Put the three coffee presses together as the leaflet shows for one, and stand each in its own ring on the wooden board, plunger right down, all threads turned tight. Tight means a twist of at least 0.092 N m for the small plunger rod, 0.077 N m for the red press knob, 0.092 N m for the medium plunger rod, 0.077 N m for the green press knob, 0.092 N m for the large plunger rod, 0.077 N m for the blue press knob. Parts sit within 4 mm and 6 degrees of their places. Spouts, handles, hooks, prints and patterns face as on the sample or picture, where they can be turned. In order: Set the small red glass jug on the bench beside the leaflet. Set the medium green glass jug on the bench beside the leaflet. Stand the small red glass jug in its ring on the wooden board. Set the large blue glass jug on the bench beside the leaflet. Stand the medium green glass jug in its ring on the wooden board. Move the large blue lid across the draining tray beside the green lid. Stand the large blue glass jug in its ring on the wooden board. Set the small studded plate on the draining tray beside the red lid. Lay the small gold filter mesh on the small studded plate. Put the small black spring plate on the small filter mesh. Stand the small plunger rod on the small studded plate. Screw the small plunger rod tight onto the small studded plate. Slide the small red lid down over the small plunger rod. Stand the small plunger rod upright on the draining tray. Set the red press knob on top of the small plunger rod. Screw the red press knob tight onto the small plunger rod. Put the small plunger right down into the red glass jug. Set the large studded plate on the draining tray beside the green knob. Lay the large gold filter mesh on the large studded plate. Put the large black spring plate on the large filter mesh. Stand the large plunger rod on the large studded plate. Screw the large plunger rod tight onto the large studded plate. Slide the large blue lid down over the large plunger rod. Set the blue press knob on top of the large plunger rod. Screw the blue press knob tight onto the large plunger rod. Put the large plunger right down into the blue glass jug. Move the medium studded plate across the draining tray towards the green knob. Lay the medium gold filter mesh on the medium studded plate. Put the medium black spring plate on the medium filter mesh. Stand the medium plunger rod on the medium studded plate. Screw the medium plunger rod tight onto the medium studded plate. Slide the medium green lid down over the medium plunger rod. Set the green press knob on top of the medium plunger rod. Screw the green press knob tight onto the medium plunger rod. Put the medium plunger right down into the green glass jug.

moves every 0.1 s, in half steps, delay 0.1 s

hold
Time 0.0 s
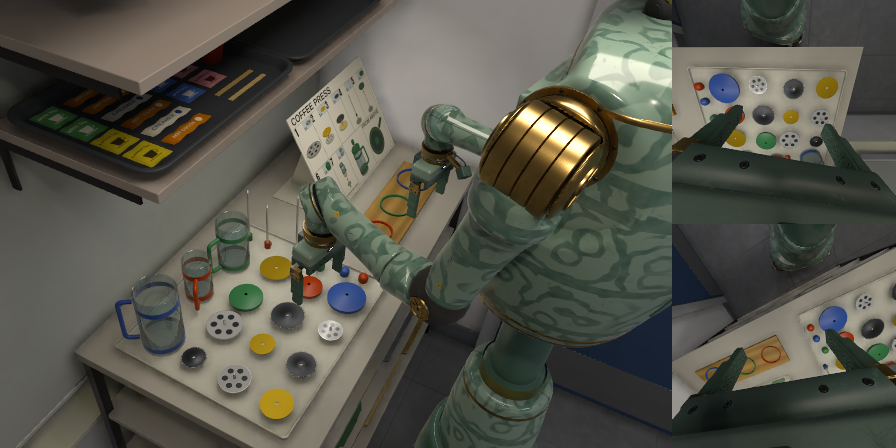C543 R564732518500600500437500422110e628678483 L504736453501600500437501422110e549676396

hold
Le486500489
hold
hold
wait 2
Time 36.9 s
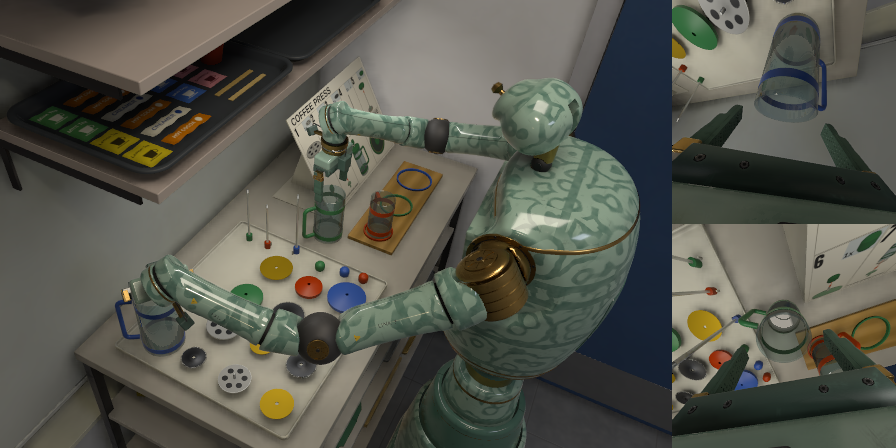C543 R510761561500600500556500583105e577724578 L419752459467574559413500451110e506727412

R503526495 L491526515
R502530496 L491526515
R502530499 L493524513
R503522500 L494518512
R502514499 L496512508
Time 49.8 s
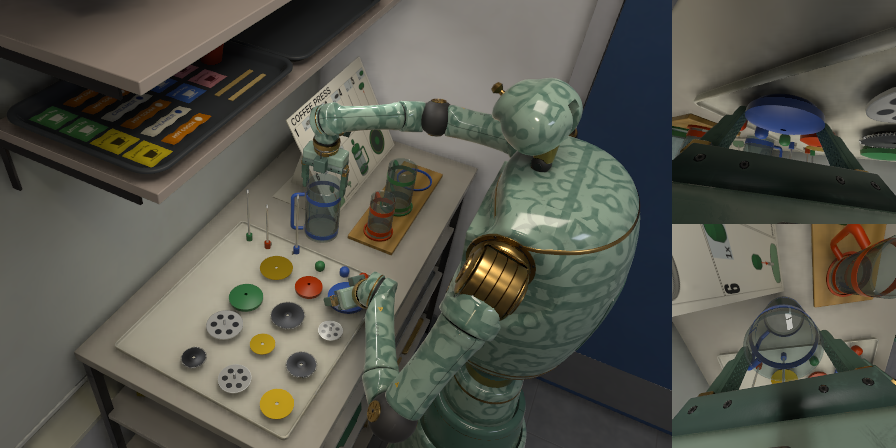C543 R505762564500600500593500463096e574712581 L523797500473576560409500459097e542760395

hold
R500498500500500500493 L500500500500500500494
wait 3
R502490499 L503490500
R503478500 L500480500
R504460502500502500500 L494466502500498500500
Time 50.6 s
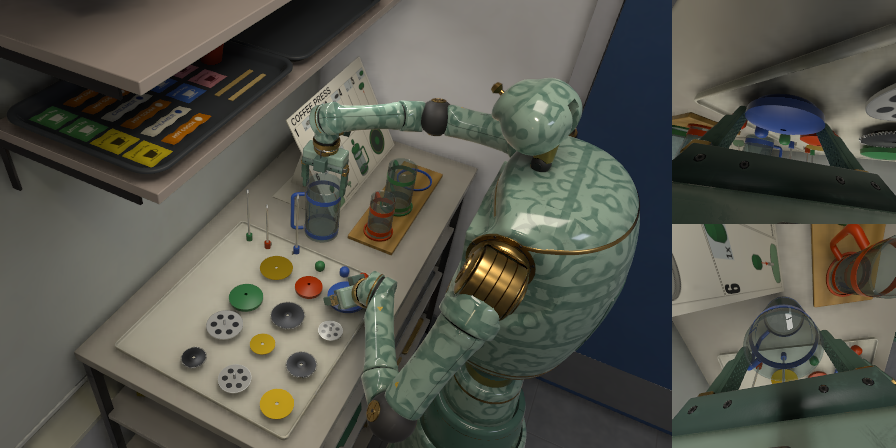C543 R505762564500600500593500463096e574712581 L523796500473576560409500459097e542760395

R509448505501504502500 L485458504e478490507
R524438514501510502500 L460460511500494500500e468488518
R543436525500516500500 L434470516500490500500
R560434537500522500500 L412478524500488500500
R570434544500528500500 L401484527501488502500
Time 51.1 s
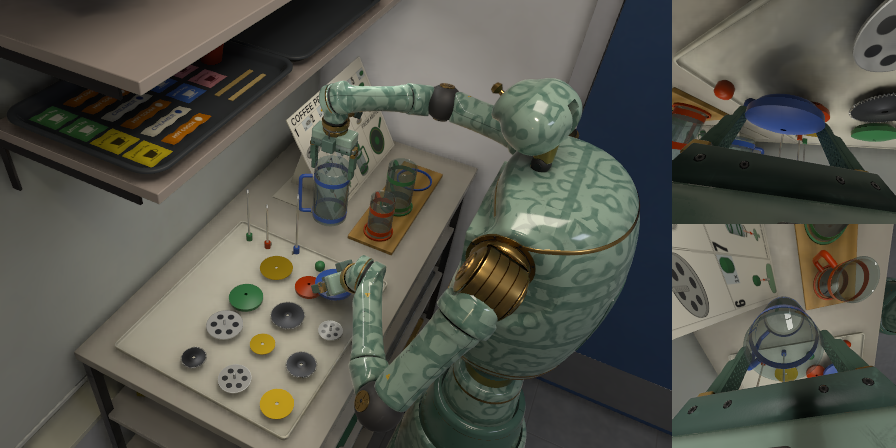C543 R511748568500600500589500455096e578704587 L512787503471576558411500455097e536758399

R576436547500530500500 L399486526501486502500
R578436548500532500500 L396486526501484502500
R578436548500532500500 L396488526500486500500
R577436546500530500500 L397494525500486500500
R577436546501530502500 L396502526498486501500
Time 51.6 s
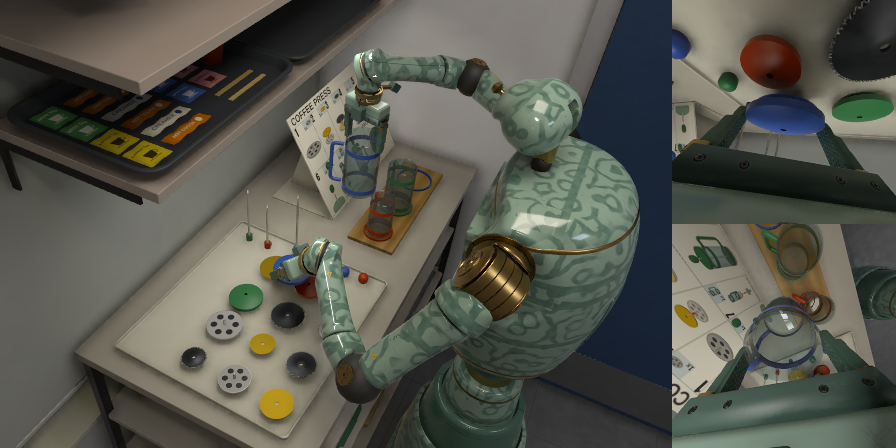C543 R531731580500600500573500432096e596692600 L485784510464576554417501444097e526754410

R578436548501532502500 L396508526500486503500
R578434548500532500500 L397512525501486502500
R578434548500530500500 L399514524501486502500
R576436547500530500500 L410518522500486500500
R576436547501532502500 L425524518498488501500
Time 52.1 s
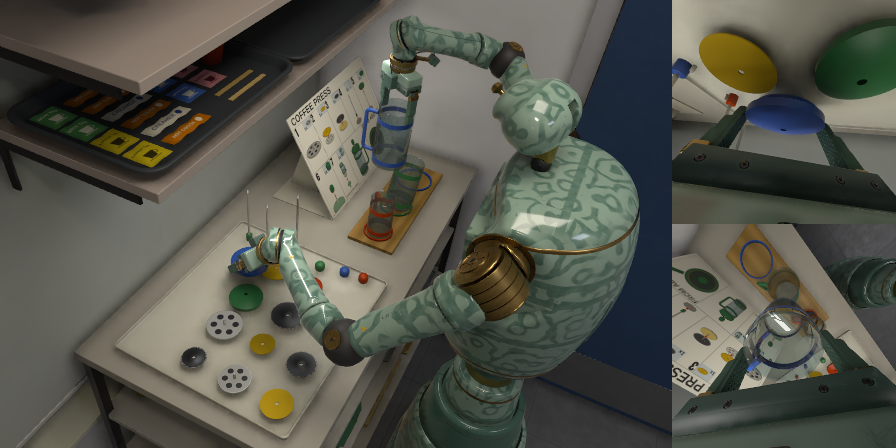C543 R551715592500600500552500414096e617681605 L457787517457576550425501434097e519748426

R577434546501532502500 L450532511500492503500
R577436546503530500500e573464493 L474536505
R570446544502530499500e572450484 L492532499
R563458542500530500500e570440476 L499524498
R546492543500530500500e554472485 L502518499
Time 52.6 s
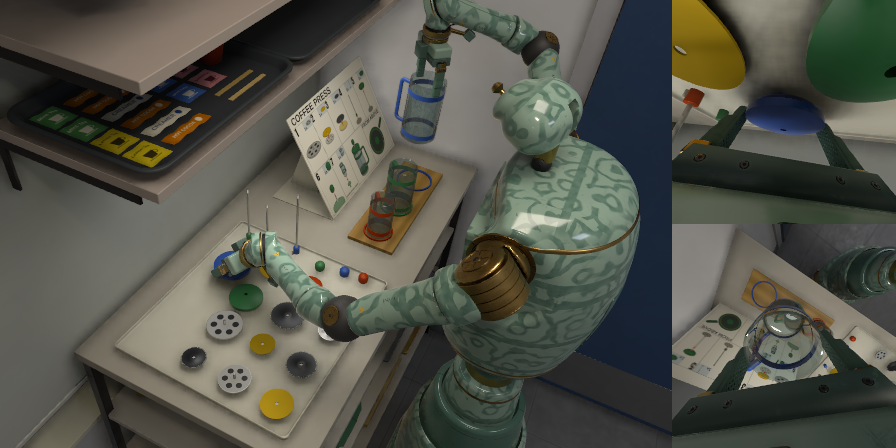C543 R570701604501600500526500404096e635672604 L448795520454575547428500431097e518743438

R526530543501530502500e532520502 L502510499
R508568542500530500500e510544513
R497588541500530500500e507546512
R492594539500530500500e503542510
R493594536500530500500e499536508
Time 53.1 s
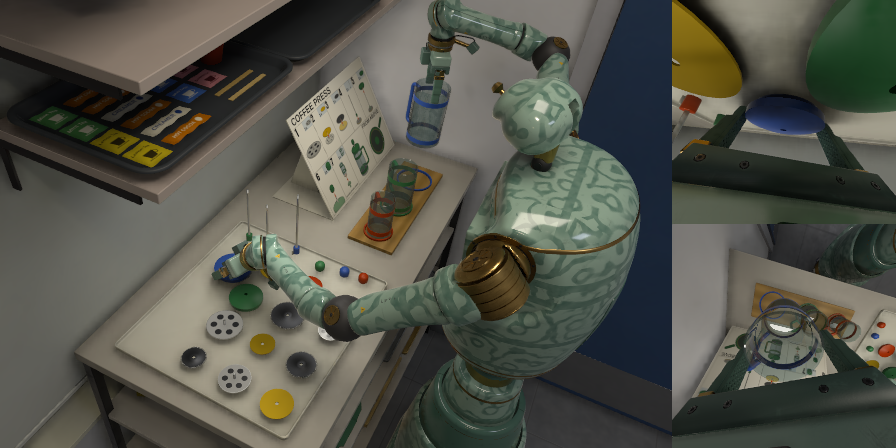C543 R574715615500600500499500400096e643675604 L448797520454575547428499431097e519744438

R491598537500530500500e495528507
R491598537500530500500
R491594537500530500500
R492588535500528500500
R494568528500522500500
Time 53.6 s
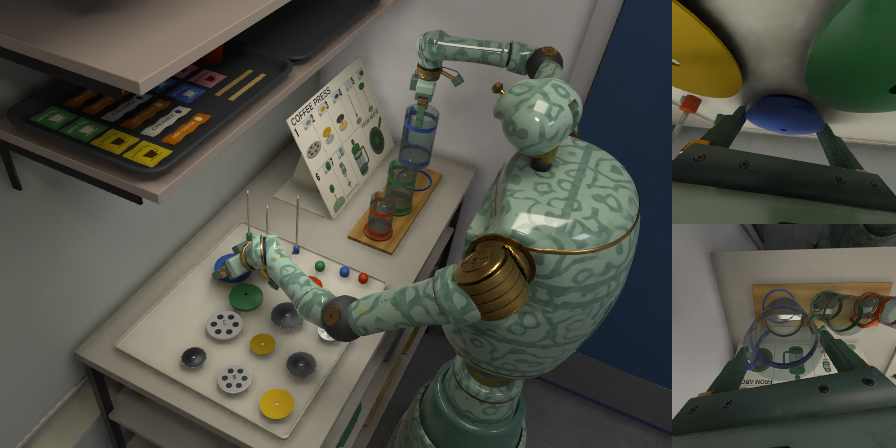C543 R572741625500600500472500404096e642683606 L448797520454575547428499431097e519744438

R496544518500516500500
R496520508
R498506501503502500504
hold
R500496500500500500500
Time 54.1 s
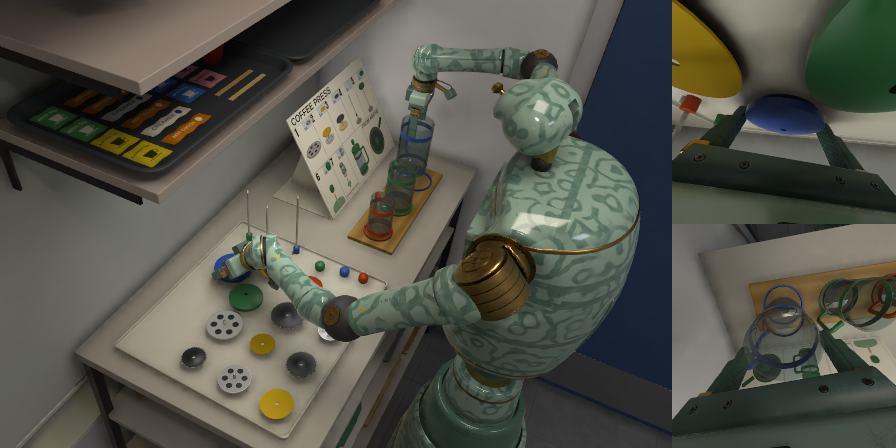C543 R571750628500600500463500407096e639686607 L448797520454575547428499431097e519744438

hold
hold
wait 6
R502500496
R508504494
R514512492
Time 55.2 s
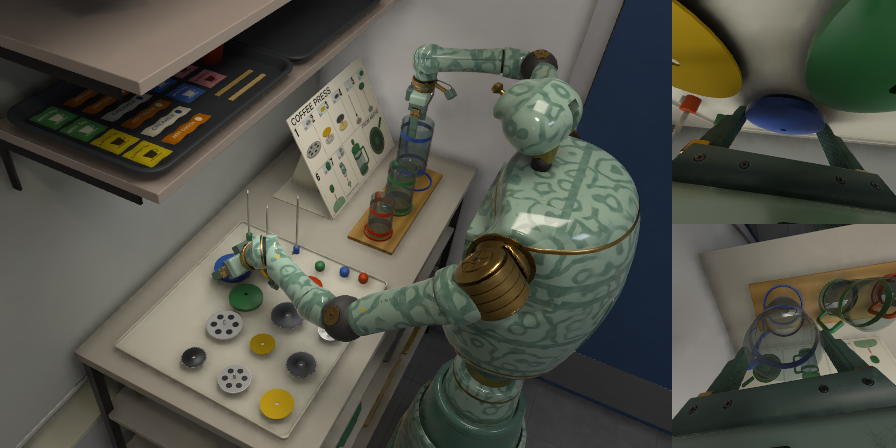C543 R571751628500600500463500407096e639686607 L448797520454575547428499431097e519744438

R517516489
R517518489500498500500
R513518490
R506516495
R503514498
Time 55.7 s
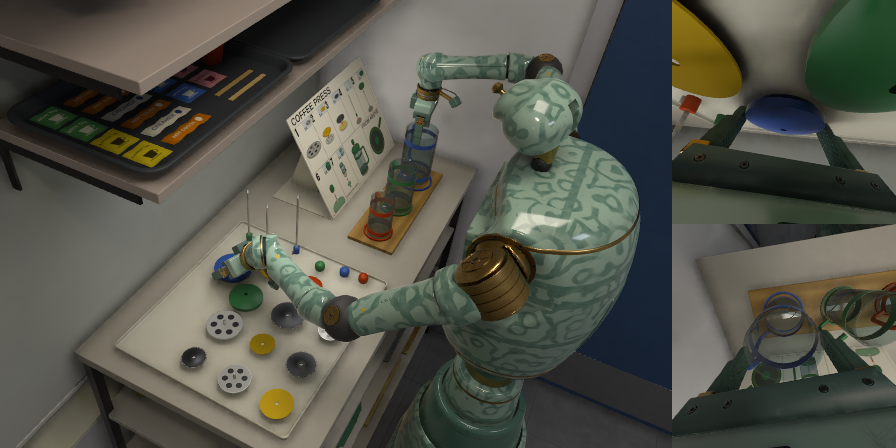C543 R575756626500600500464500407096e643688607 L448797520454575547428499431097e518744438

R500512500
R500512500
R500508497
R500504497
hold
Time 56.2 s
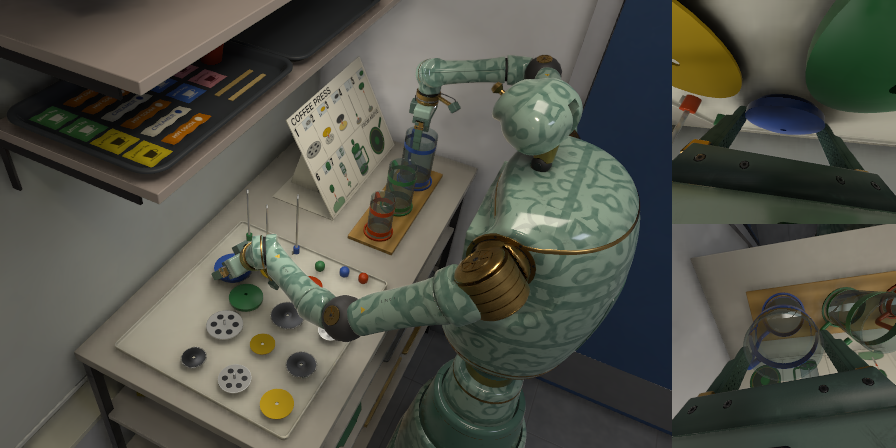C543 R575759626500600500464500407096e643689607 L448797520454575547428499431097e519744438

Re501506502
hold
hold
R500498500
R501496502
hold
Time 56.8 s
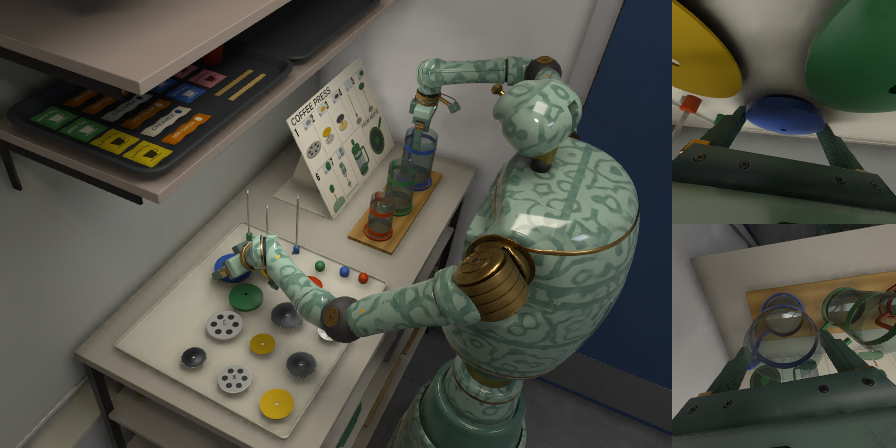C543 R575759626500600500464500407096e643690607 L448797520454575547428499431097e518745438

hold
R502498499
R502500499
hold
hold
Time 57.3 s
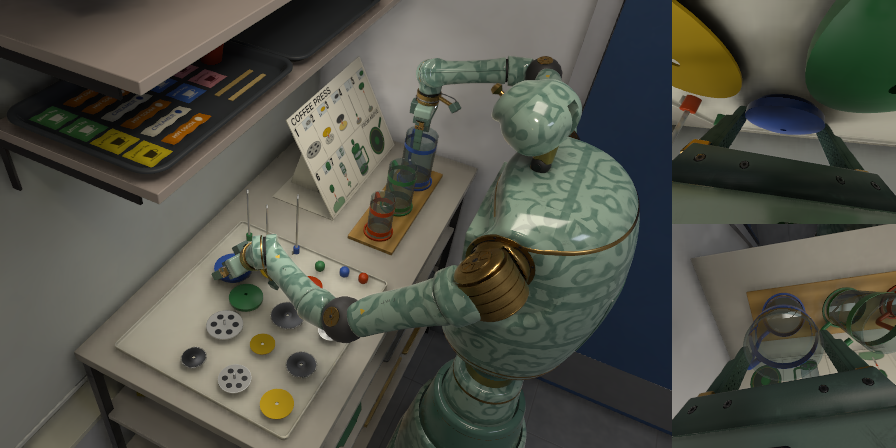C543 R575759626500600500464500407096e643690607 L448797520454575547428499431097e518745438

R500502500500500500515 L500504497500500497513
hold
L500502500
hold
R502494499 L502494499
R502484499 L500486497
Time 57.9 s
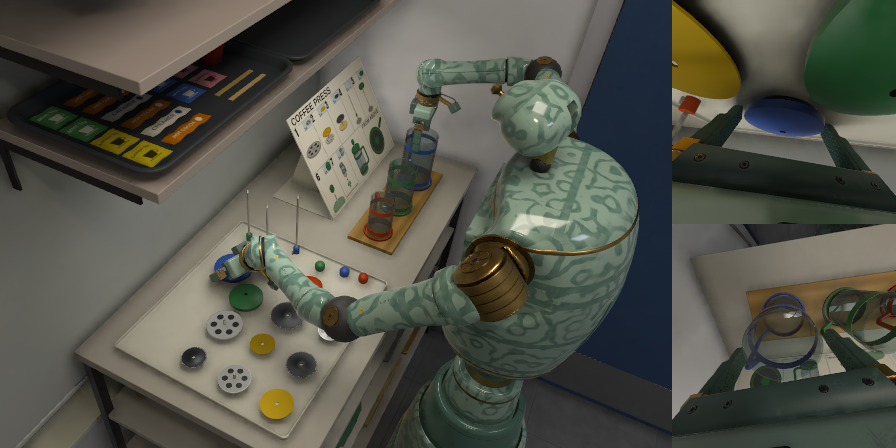C543 R575760626500600500464500407110e643690607 L448797520455576547428500431110e518744438

R499470496 L503474495e496492488
R497458490500498500500 L509460493498502501500
R492456473500494503500 L528460483497506500500
R485468448498486507500 L548472467496510498500
R477480422497480510500 L565482454496514498462
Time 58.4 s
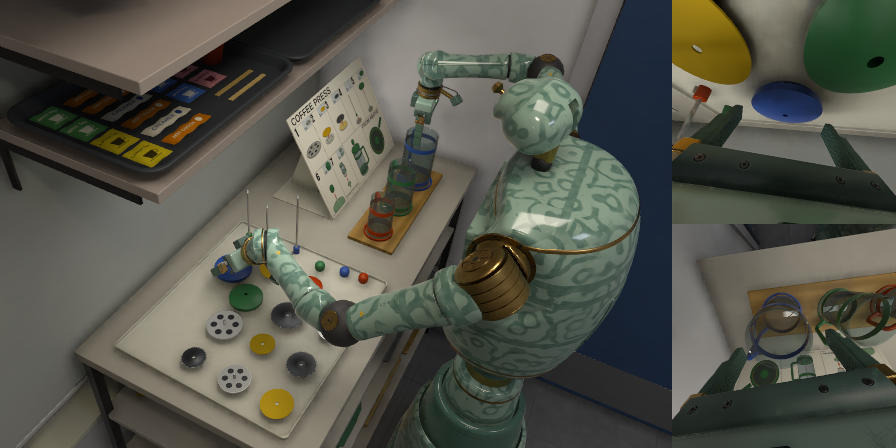C543 R574752624499600500466500406110e644688606 L451790518456576547427499432110e517744433

R471492405499476511500 L578490444495518497500
R468498395497474512500 L585496440493520495500
R466500392496472514500 L587498439493520495500
R466500392496472514500 L589498438493520495500
R467500391496472514500 L589496438493522495500
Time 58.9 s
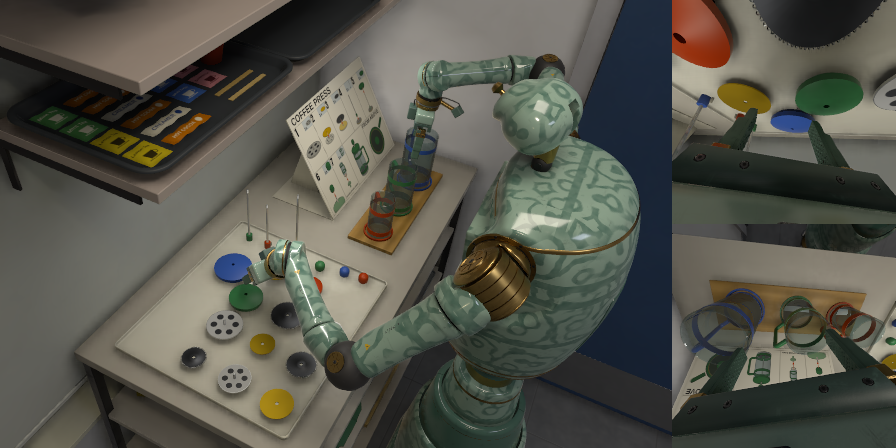C543 R567749600489599497487496401110e644688606 L470787504465579550417498444072e521749411

R467500391496472514500 L589498438493522495500
R466500392496472514500 L590498440493520495500
R466500392496472514500 L590498440493520495500
R466498392496472514500e438482498 L587498439493522495500
R466500389496472514500 L586498438493520495500
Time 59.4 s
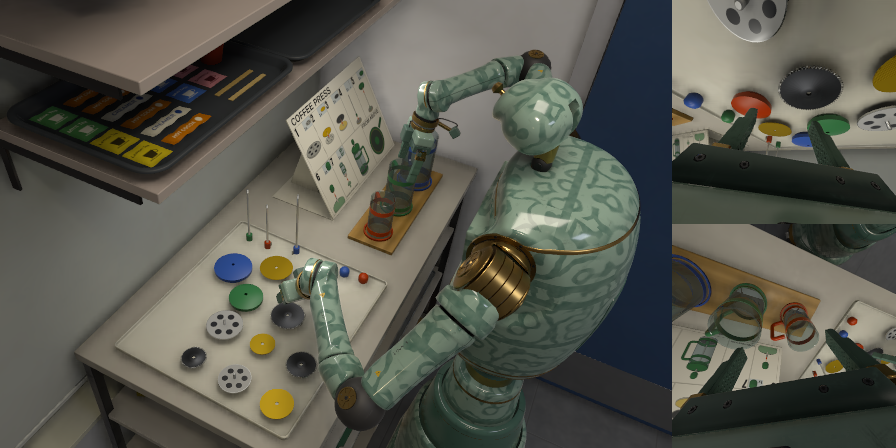C543 R558749571479597490513493401110e634686607 L493786488477583550408498460072e526746391

R467502391496472514500 L584498442493520495500
R467510394496472514500 L571498452493516495500
R469522399496472514500 L551498465495512497500
R470540404494474515500 L530498479
R470554407494474515500 L512500493499504498500
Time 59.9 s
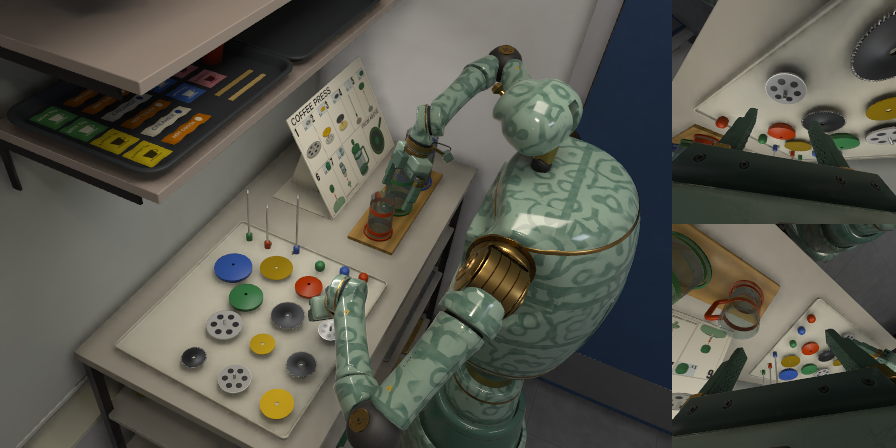C543 R549751544471594482538494408110e613684605 L512786474487586549403500474072e531739376

R471560408494472515500
R472564410497472515500 L500500500
R475564413497472515500
R476560415496474514500
R480550429496478511500
